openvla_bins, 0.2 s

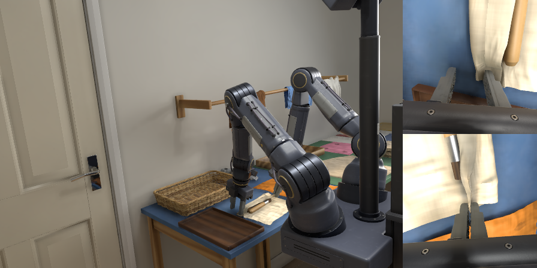R 337 270 1562, -19 84 50, -61 -50 62, 3. L 149 314 1453, -7 92 39, 63 34 -70, 40. Base. Camera 631, -9 -98 -20

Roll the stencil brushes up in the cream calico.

128 128 128 128 128 128 10 128 128 128 128 128 128 92 128 128 128
